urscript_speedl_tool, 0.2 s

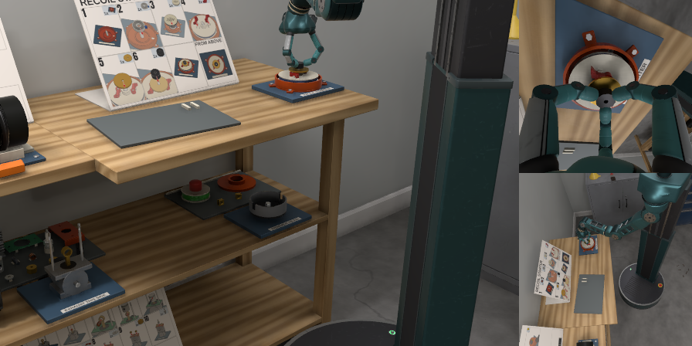R 117 487 1877, 7 99 -15, 46 -16 -87, 23, tips 0 -20 135, 17 10 136, -17 10 136. Base. Camera 555, 1 40 92, 100 -2 0

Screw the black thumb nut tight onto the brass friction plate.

speedl(in_tool([0.000, 0.000, 0.000, -0.01, 0.01, -0.01]), a=5)
rq_move(241)
set_thumb([0.000, -0.012, 0.003])
set_index([0.015, 0.010, 0.010])
set_middle([-0.018, 0.015, 0.011])
set_base([0.000, 0.000, 0.00])
